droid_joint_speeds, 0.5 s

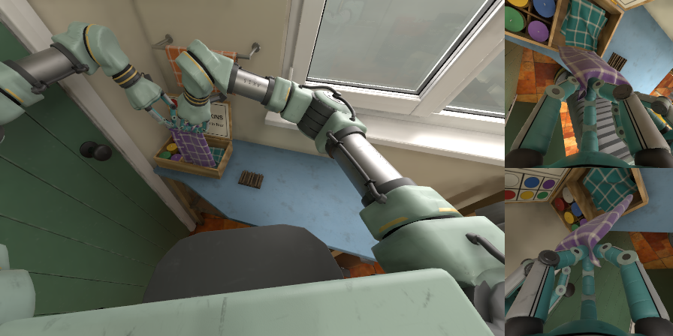R joints 85 1 -71 85 -144 100 43, 562 147 273, 34 36 -87, -93 -2 -37, 1, tips 0 -9 145, 9 5 145, -6 3 145. L joints 100 40 -94 75 -97 98 -50, 592 215 272, 3 -35 -94, 58 -76 30, 0, tips 0 6 148, 8 -6 149, -7 -1 147. Torso joints 376. Base. Head -6 52. Camera 102 -5 624, 61 -6 -79, -10 -100 0

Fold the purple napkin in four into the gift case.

[-0.09, 0.04, -0.14, -0.08, 0.02, -0.25, 0.00, 0.98, 0.000, 0.000, 0.000, 0.000, 0.000, 0.000, 0.000, 0.000, 0.000, -0.18, -0.05, 0.03, -0.08, -0.02, -0.22, 0.05, 0.87, 0.000, 0.000, 0.000, 0.000, 0.000, 0.000, 0.000, 0.000, 0.000, -0.003, 0.000, 0.000, 0.000, 0.00, 0.00]
